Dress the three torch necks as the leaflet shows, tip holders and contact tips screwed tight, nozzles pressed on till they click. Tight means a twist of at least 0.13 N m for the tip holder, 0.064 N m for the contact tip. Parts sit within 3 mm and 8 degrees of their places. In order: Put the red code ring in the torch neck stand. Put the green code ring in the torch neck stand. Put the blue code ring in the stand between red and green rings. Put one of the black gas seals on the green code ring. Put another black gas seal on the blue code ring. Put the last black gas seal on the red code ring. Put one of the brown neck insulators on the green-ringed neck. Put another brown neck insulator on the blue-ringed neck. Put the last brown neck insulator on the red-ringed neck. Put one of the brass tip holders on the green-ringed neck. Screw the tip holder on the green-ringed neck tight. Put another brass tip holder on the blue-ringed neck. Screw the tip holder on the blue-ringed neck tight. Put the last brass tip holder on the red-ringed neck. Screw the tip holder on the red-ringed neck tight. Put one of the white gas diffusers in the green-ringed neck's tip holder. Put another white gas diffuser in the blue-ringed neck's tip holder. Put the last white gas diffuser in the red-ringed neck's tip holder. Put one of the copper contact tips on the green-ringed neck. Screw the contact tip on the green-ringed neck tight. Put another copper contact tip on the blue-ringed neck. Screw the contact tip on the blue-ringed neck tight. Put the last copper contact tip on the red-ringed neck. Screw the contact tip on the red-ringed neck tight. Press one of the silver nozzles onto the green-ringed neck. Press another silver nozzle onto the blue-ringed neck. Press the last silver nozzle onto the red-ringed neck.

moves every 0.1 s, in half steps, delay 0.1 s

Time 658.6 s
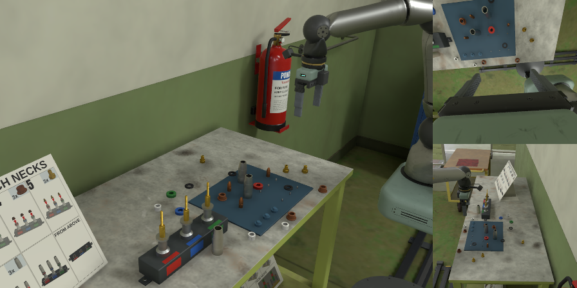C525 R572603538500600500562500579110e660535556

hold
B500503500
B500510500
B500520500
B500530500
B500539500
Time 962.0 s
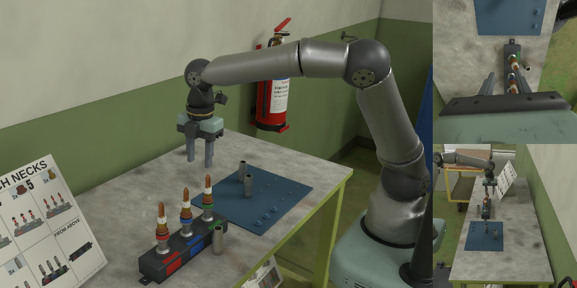C525 R496623490500600500586500449044e578548458

R549526592503472499500
R547526592501470498500e506490534
R545524593500470500500
R547524592500472500500
R549524592500472500500
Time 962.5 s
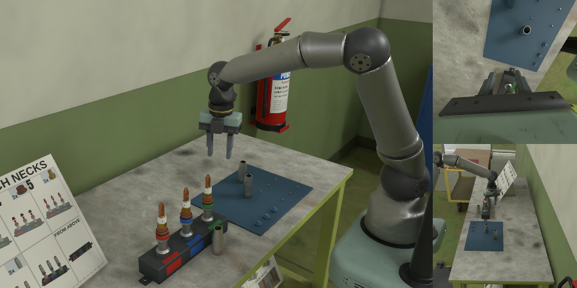C525 R509630516500600500597500475044e582543469

R547526592500470500500
R547526592500470500500
R547526594502472501500
R548530590502472501500
R541546579501476498500e473516535
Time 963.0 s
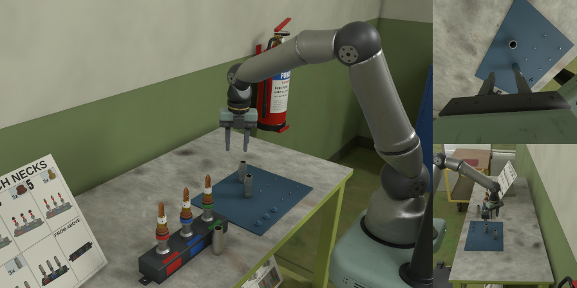C525 R523638542499600500600501503044e581543481

R532562561501480498500
R518560535500488500500
R508544515
R501524503
hold
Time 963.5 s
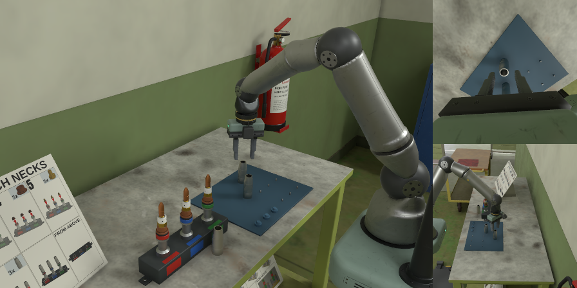C525 R529652553500600500599500515044e574547490

hold
R498500499
hold
hold
R500514500
R500530500
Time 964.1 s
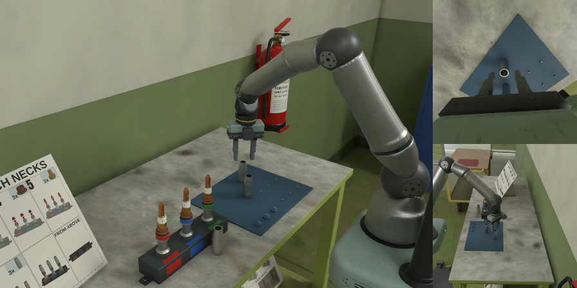C525 R528652553500600500599500515044e574547490

R498546499
R497552501
R498548499
R500536500
R500520500
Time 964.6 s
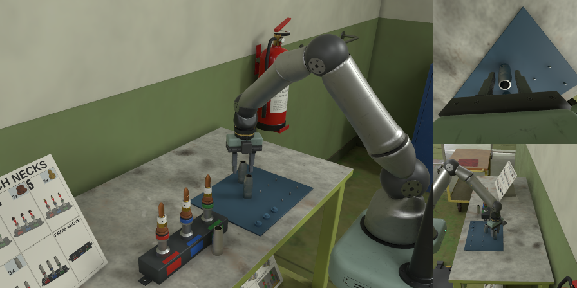C525 R528665553500600500599500515044e568552492

hold
hold
R500500500500500500460
R500500500500500500460
R500500500500500500471
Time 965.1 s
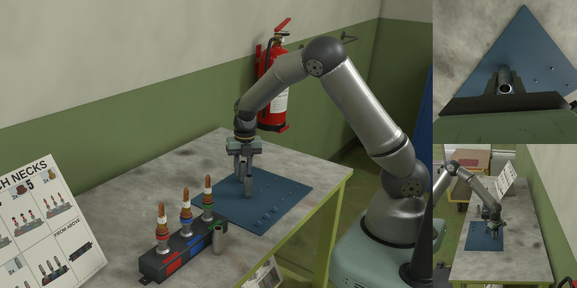C525 R528666553500600500599500515029e567553493

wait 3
R499484497
R496464492
R489446471500498500500
R478440446500496500500e532474456
R473440428e532474449
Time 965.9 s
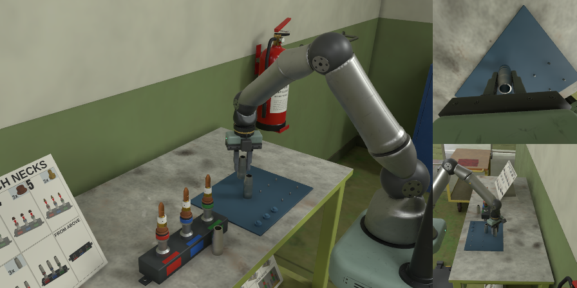C525 R527659550500600500599500516029e571549490

R470446420500496500500
R468450420500496500500
R468450420
R468450418500498500500
R468450418500496500500
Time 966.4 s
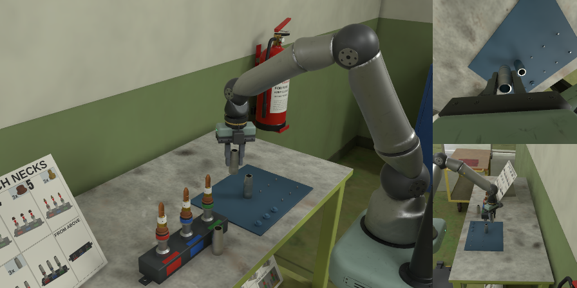C525 R518644529500600500598500518029e580543478

R468450418498496499500
R468450420498496499500
R466450419500496500500
R466450419500496500500
R468450418e507502473
